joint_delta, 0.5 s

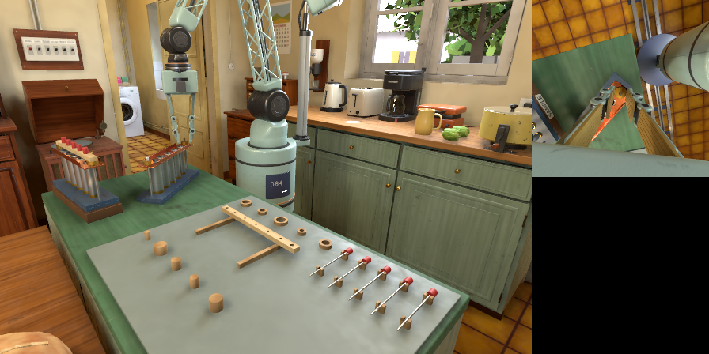R joints 78 8 142 0 30 108, 113 -400 158, 0 0 -100, 11 99 0, 28. Torso joints 38. Base. Camera 1318 -637 426, -85 41 -34, 44 90 0

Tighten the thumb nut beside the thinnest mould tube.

R501499502503498509515 B500500500
